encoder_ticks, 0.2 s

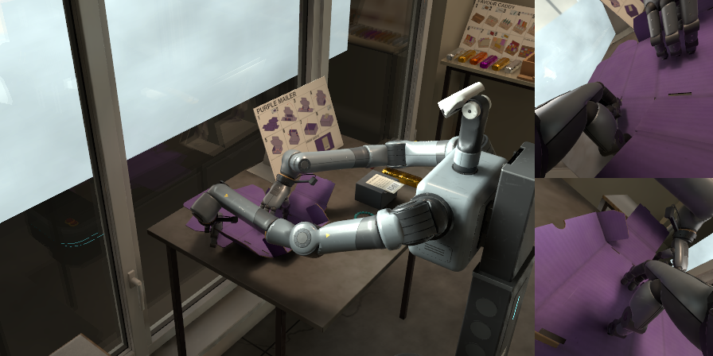R joints 64 23 -56 72 84 -61 -35, 616 81 18, 1 1 -100, 9 100 1, 74, tips 15 -1 123, 28 90 125, 6 89 124, -17 92 121. L joints 56 29 -18 44 68 -72 -53, 732 256 3, 1 0 -100, -57 82 0, 13, tips 14 -14 108, 25 -42 64, 6 -44 75, -13 -40 67. Torso joints 576. Camera -401 1478 1263, 51 -68 -53, -80 -60 0
2772,2304,1408,2862,3007,1351,1645,74,15,-1,123,28,90,125,6,89,124,-17,92,121,2682,2383,1840,2549,2823,1231,1446,13,14,-14,108,25,-42,64,6,-44,75,-13,-40,67,576

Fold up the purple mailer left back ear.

2763,2290,1397,2834,3009,1356,1626,71,17,4,124,28,91,125,6,90,125,-17,92,121,2690,2383,1840,2555,2822,1222,1462,11,17,-15,108,25,-42,64,6,-44,75,-13,-40,67,575
